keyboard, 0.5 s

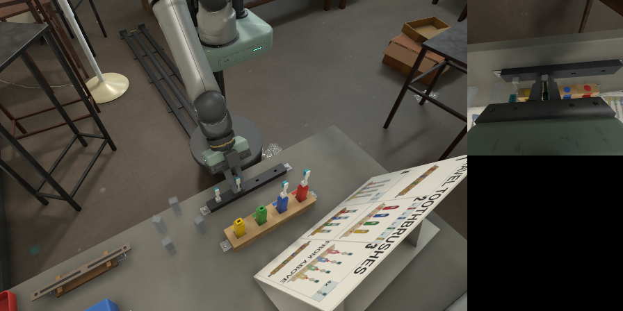R -26 654 416, 25 86 -44, 87 0 50, 12. Camera 688, -4 78 62, 100 6 0

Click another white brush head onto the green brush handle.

> d5 r33 s8 x12
